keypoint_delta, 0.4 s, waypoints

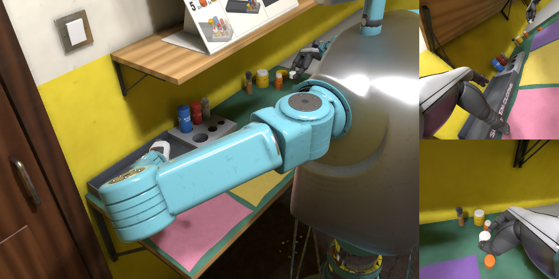R 253 707 1322, -58 81 -9, -17 -1 99, 11, tips 17 29 124, 16 65 125, 7 45 63. L -180 696 817, -3 93 37, 9 37 -92, 96, tips 15 12 123, 21 -106 124, 4 -106 125. Base. Camera 813, -5 60 80, 100 9 0

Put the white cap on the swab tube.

R378485422499499506503500485t501509498i501491498m500500501 L500500500 B500500500
